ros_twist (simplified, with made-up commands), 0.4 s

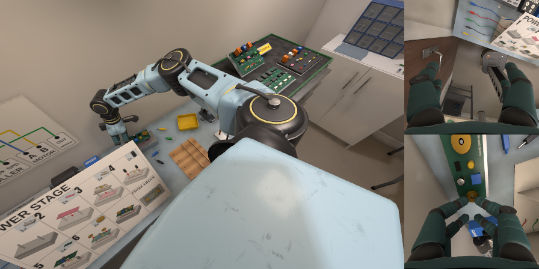R 587 -203 904, 8 11 -99, -82 58 0, 9, tips 19 -13 131, 19 13 131, -19 12 131, -19 -12 131. L 412 411 1268, 0 0 -100, 0 -100 0, 112, tips 19 66 131, 19 -66 131, -19 -66 131, -19 66 131. Base. Head -60 56. Camera 90 -61 1496, 28 -49 -83, -86 -50 0

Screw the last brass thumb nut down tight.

right_twist: {linear: {x: -0.020, y: 0.004, z: -0.002}, angular: {x: -0.05, y: 0.01, z: 1.12}}
right_gripper: {position: 0.009}
right_thumb: {thumb_x: 0.000, thumb_y: 0.000, thumb_z: 0.000}
right_index: {index_x: 0.000, index_y: 0.000, index_z: 0.000}
right_middle: {middle_x: 0.000, middle_y: 0.000, middle_z: 0.000}
right_ring: {ring_x: 0.000, ring_y: 0.000, ring_z: 0.000}
left_twist: {linear: {x: 0.000, y: 0.000, z: 0.000}, angular: {x: 0.00, y: 0.00, z: 0.00}}
left_gripper: {position: 0.112}
left_thumb: {thumb_x: 0.000, thumb_y: 0.000, thumb_z: 0.000}
left_index: {index_x: 0.000, index_y: 0.000, index_z: 0.000}
left_middle: {middle_x: 0.000, middle_y: 0.000, middle_z: 0.000}
left_ring: {ring_x: 0.000, ring_y: 0.000, ring_z: 0.000}
cmd_vel: {linear: {x: 0.000, y: 0.000}, angular: {z: 0.000}}
head: {pan: 0.00, tilt: 0.00}
